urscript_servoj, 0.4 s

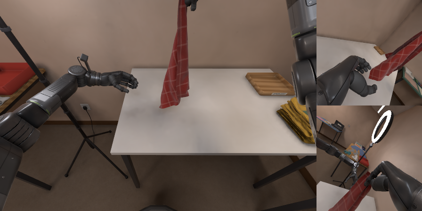R joints 102 22 -39 56 108 -90 -33, 553 -86 1276, 5 43 -90, 18 88 43, 0, tips 9 59 117, 20 37 120, 5 67 125, -13 52 122, -27 54 109. L joints 73 34 -65 51 142 -68 -5, 592 122 972, -48 -82 -31, -87 49 5, 50, tips 15 -14 124, 21 -79 125, 4 -79 126, -12 -80 122, -28 -82 109. Torso joints 258. Base. Head 0 42. Camera 112 0 1349, 69 0 -72, 0 -100 0
servoj([1.7782, 0.3864, -0.6859, 0.9734, 1.8768, -1.5761, -0.5719]) # right
rq_move(255) # right
set_thumb([0.009, 0.059, 0.117]) # right
set_index([0.020, 0.037, 0.120]) # right
set_middle([0.005, 0.067, 0.125]) # right
set_ring([-0.013, 0.052, 0.122]) # right
set_little([-0.027, 0.054, 0.109]) # right
servoj([1.2691, 0.5901, -1.1378, 0.8884, 2.4804, -1.1949, -0.0792]) # left
rq_move(122) # left
set_thumb([0.015, -0.014, 0.124]) # left
set_index([0.021, -0.079, 0.125]) # left
set_middle([0.004, -0.079, 0.126]) # left
set_ring([-0.012, -0.080, 0.122]) # left
set_little([-0.028, -0.082, 0.109]) # left
set_torso([0.258])
set_base([0.000, 0.000, 0.0000])
set_head([0.0001, 0.7319])

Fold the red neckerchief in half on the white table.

servoj([1.7454, 0.3812, -0.6556, 0.9762, 1.9350, -1.6431, -0.6510]) # right
set_thumb([0.020, 0.080, 0.103]) # right
set_index([0.018, 0.027, 0.114]) # right
set_middle([0.004, 0.057, 0.121]) # right
servoj([1.2695, 0.5694, -1.1370, 0.8634, 2.4788, -1.2189, -0.0956]) # left
set_base([0.000, 0.000, 0.0001])
set_head([-0.0028, 0.7312])
